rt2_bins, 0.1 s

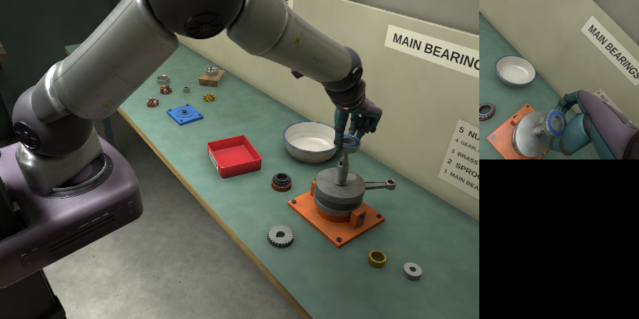R 588 -204 221, 0 0 -100, 99 10 0, 49, tips 15 15 124, 24 79 125, 6 80 125, -10 42 56, -22 42 51. Base. Camera -71 -602 692, 53 62 -58, 75 -66 -1

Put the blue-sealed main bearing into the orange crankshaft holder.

0 128 128 126 128 128 128 164 128 128 128 128 128 128 128 128 128 128 128 128 128 128 128 128 128 128
